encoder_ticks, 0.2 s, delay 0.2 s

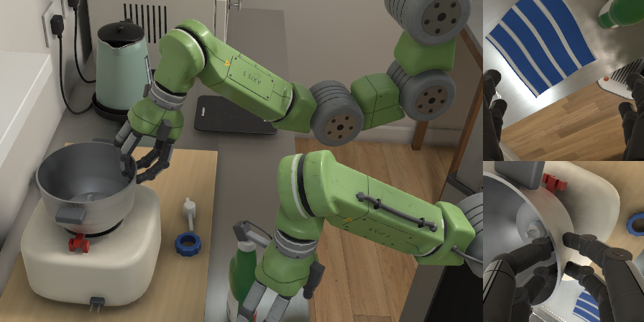R joints 24 -10 72 63 137 128 -52, 550 -390 229, 38 -11 -92, -88 26 -40, 0, tips 18 -8 146, 18 6 146, -18 6 146, -18 -7 146. L joints -26 3 65 52 116 152 162, 519 -16 198, 8 -4 -100, -94 -34 -7, 126, tips 18 74 147, 18 -74 147, -18 -74 147, -18 74 147. Torso joints 819. Base. Camera 921 389 925, -49 -62 -62, -81 58 6
2317,1932,2873,2768,3610,3503,1458,0,18,-8,146,18,6,146,-18,6,146,-18,-7,146,1753,2085,2786,2638,3369,3782,3889,126,18,74,147,18,-74,147,-18,-74,147,-18,74,147,819,0,0,2048

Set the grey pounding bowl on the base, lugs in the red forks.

2319,1924,2850,2787,3632,3472,1475,0,19,21,128,18,-33,116,-18,-31,117,-18,33,115,1753,2088,2783,2637,3370,3780,3890,126,18,74,147,18,-74,147,-18,-74,147,-18,74,147,819,0,0,2048
